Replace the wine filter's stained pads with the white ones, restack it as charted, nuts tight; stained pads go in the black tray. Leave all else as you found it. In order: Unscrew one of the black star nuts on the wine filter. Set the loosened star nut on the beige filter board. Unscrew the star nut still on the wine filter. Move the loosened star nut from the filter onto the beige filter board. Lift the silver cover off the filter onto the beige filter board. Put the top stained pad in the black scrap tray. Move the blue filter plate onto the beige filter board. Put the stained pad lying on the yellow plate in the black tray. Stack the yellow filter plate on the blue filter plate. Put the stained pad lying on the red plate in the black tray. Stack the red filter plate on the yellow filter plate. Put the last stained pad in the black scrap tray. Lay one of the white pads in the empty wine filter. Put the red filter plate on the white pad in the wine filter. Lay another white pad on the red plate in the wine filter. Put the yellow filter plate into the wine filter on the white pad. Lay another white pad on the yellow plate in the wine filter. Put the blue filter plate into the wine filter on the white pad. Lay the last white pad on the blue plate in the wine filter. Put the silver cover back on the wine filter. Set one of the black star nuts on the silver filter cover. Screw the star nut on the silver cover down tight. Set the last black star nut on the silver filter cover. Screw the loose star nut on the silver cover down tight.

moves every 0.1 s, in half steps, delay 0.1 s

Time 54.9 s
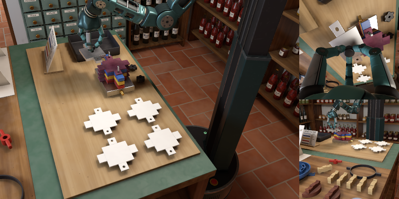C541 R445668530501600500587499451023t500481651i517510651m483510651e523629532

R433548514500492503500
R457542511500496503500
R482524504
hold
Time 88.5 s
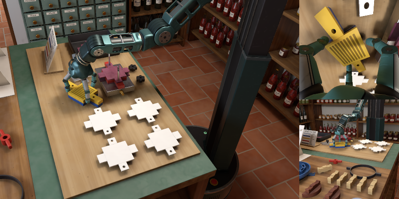C541 R442702495500600500600500492111t500433653i551530653m444532653e520640519

hold
hold
R500472500i501501500m499501500
R504442504500502500500t500494500i506503500m494503500
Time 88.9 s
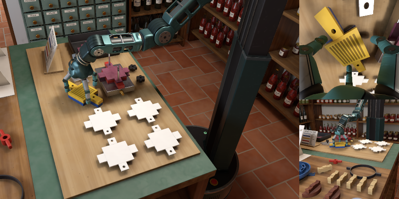C541 R442702495500600500600500492121t500431653i559534653m440534653e520640519

R518424519501510501500
R538422536501518499500
R557432550501526499500
R568446562500532500500
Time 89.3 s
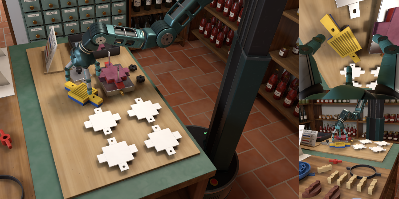C541 R446688499499600500599501485133t500425653i564537653m435537653e523644520

R574460568501536499500
R574468571500538497500
R574472571500536497500
R572474566501534499500
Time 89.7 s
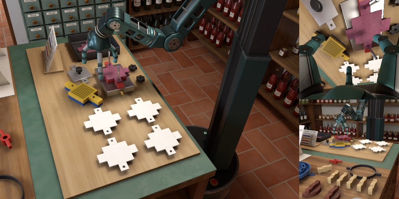C541 R461678512499600500592501461134t500425653i565537653m435538653e532651526

R557474553501528499500
R538476536500520497500
R518486519501510496500
R506496506
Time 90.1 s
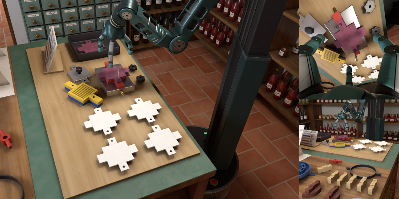C541 R473672523499600499582501443134t500425653i565537653m435538653e538655530

hold
R500500500500500500500
hold
hold
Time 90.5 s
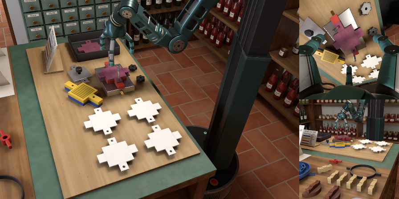C541 R474672524500600500581500442134t500425653i565537653m435538653e537655530

R500518500
R499538499
R500556500
R500568500
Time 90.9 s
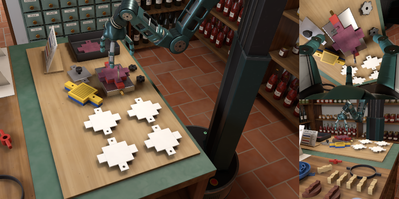C541 R474675524500600500581500442134t500425653i565537653m435538653e539656530

R500570500
R500564500
R500550500
R500536500t500504500i498499500m502499500
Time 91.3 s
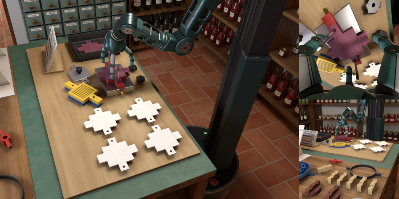C541 R474690524500600500581500442134t500425653i565537653m435538653e545659532

R500520500t500509500i493496500m507496500
R500510500t500512500i490494500m510494500
Rt500509500i490494500m510494500
Rt500506500i501500500m510494500
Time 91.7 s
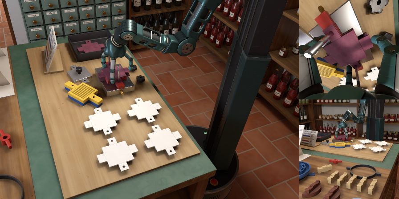C541 R474695524500600500581500442119t500433653i559534653m441534653e547660533

Rt500496500i499499500m501500500
Rt500497501i493496501m505497501
R500500500t500501501i486492501m509495501
Rt500506501i484491501m512493500
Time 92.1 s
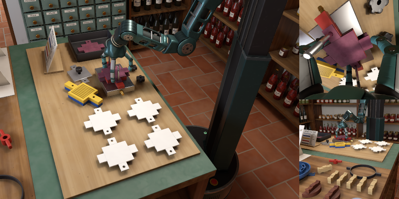C541 R474695524500600500581500442114t500434653i558534652m447531653e547660533

hold
hold
R500480500
R500458500
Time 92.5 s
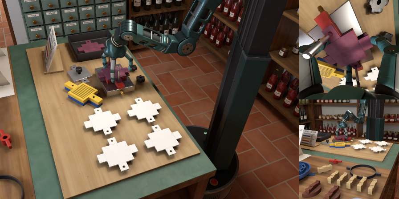C541 R474695524500600500581500442110t500437654i558533653m448530653e548660533

R500436500
R500424500
R499420501
R496426504
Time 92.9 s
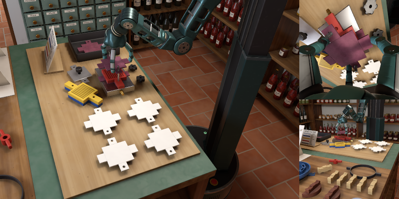C541 R474681524500600500581500442109t500437654i558533653m448530653e543658531

R487442524
R474460550
R462478576
R450492593
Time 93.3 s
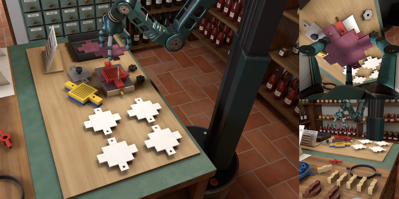C541 R470669531500600500581500442109t500438654i558533653m449530653e535654532

R447504598
R447510598501502501500
R449516597
R449520597
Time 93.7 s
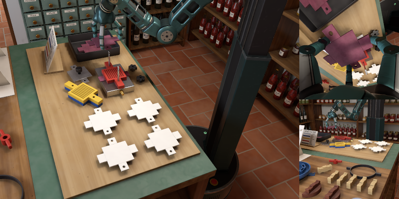C541 R459670553500600500581500441109t500438654i558533653m449530653e528651541

R450524598
R450528595
R450534593
R452538591
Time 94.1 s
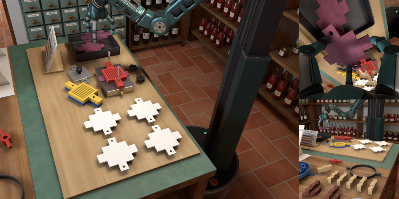C541 R448676574501600500581500441109t500438654i558533653m449530653e522646551

R453548587
R458556577
R469556555
R483550531
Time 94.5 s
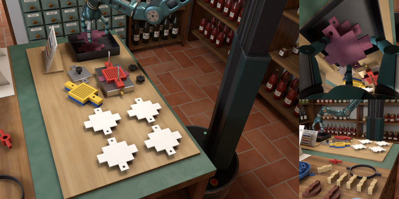C541 R439686592501600500581499441109t500438654i558533653m449530653e516638560

R493530510
R499510501
hold
hold
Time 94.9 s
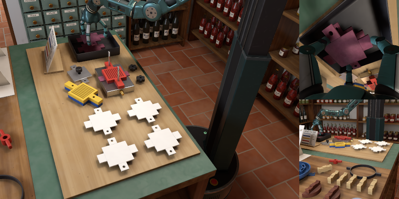C541 R437692594500600501581500441109t500438654i558533653m449530653e514635563

R500516497500502500500
R499532496500504500500
R499546496
R499548499
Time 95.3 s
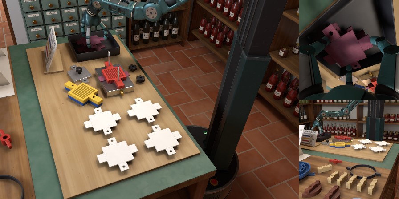C541 R437696594500600501580500440109t500438654i558533653m449530653e514635562

R500542500t500500499i489494501m505497501
R501530501t500495499i497498500m497502500
R500516500t500493499i503501500m491505500
Rt500493499i503502500m491505499
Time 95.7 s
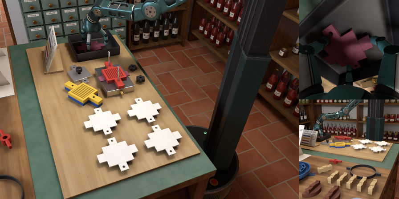C541 R437705594500600501580500440113t500435653i558534652m446531653e513634563

Rt500495499i503502500m492505499
R500500500t500498500m497502499
hold
Rm501500500
R500496500t500502500i499499500m502499500
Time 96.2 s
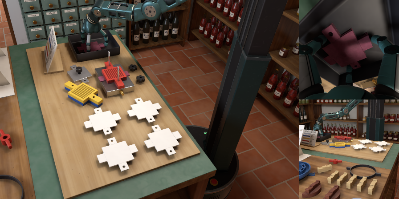C541 R437705593500600501580500440125t500429653i561535652m438536652e513634563

R501474499
R503448494
R515434472
R528434445
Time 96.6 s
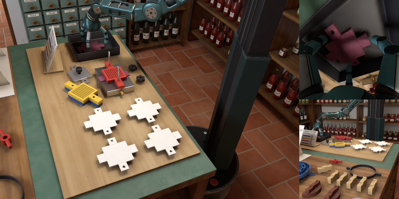C541 R437699593500600501580501440122t500431653i560535652m440535652e514636562

R537446426
R541456416
R544466410499498499500
R544470407
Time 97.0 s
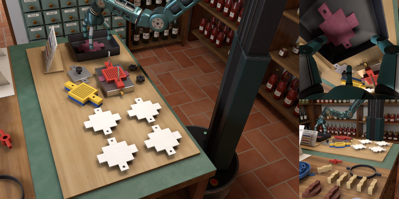C541 R444687579499600501580501440122t500431653i560535652m440535652e522645554

R544474407
R544478407
R545478406
R545480406500498497500
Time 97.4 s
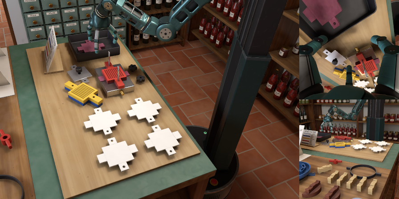C541 R454681559499600501580501441122t500431653i560535652m440535652e529651545

R545482406
R545482409
R545480409
R541478413
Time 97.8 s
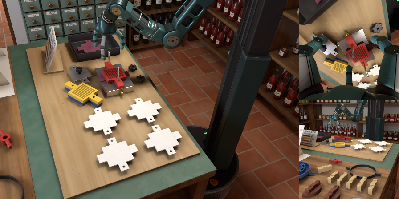C541 R464677539499600501581501441122t500431653i560535652m440535652e534654536

R532478430499498499500
R523480452
R512488478
hold
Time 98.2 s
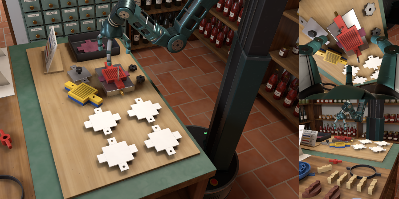C541 R471672524499600501581501442122t500431653i560535652m440535652e536654530

hold
hold
R500520500
R500542500
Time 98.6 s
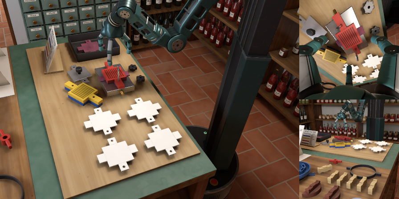C541 R472672523500600500581500442122t500431653i560535652m440535652e536654529

R500562500
R500574500
R500578500
R503570500t500501500i498499500m503498500
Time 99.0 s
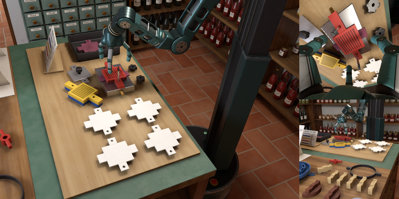C541 R472684523500600500581500442122t500431653i560535652m440535652e541657531

R500552500t500507500i493496500m508495500
R500538500t500511500i490494500m511494500
R500520500t500510500i489494500m511494500
Rt500507500i489494500m511494500
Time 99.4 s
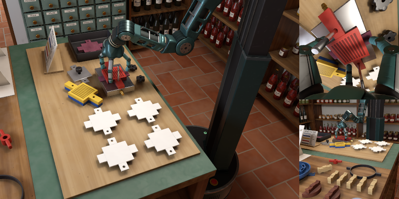C541 R472696523500600500581500442108t500437653i554531652m447531652e546659532

Rt500494500i499500500m502499500
Rt500501501i494496500m510494500
Rt500510501i486492499m518490499
Rt500516500i480488497m524486497
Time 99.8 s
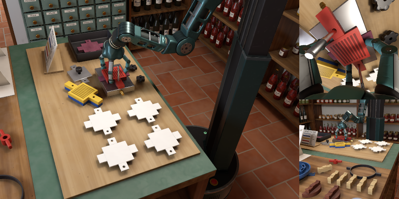C541 R472697523500600500581500442100t500437653i547527652m450529652e546659532

R500500503
Ri483490497
R499498501
R499484501
R499466501
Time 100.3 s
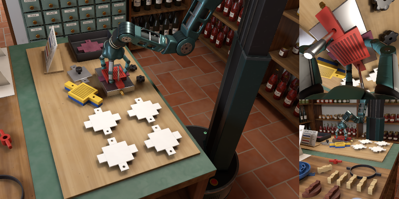C541 R472697523500600500581500442096t500440653i544526653m451528652e546659532

R499446501
R500434503
R500426503
R499426501
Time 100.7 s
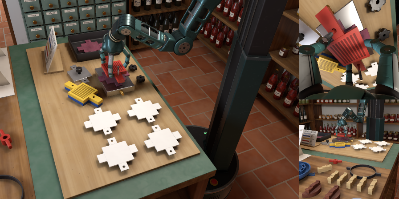C541 R472687523500600500581500442095t500440653i544526653m451528652e543658531

R499430501
R497436500
R482450484500492500500
R464466465500480500500
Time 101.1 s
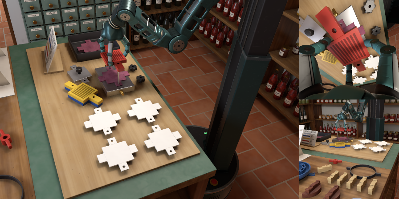C541 R472672523500600500581500442095t500440653i544526653m451528652e536654529

R449488450501472499500
R436506440500468500500
R432520435500466500500
R433530437499464501500
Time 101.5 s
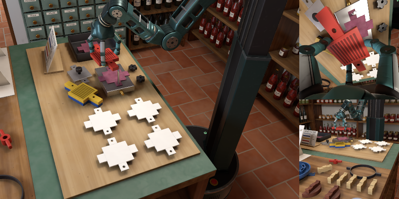C541 R461669514500600501591500458095t500440653i544526652m451528652e528648525

R437544438499466501500
R442558442499468501500
R450572451499474501500
R461580463499480501500
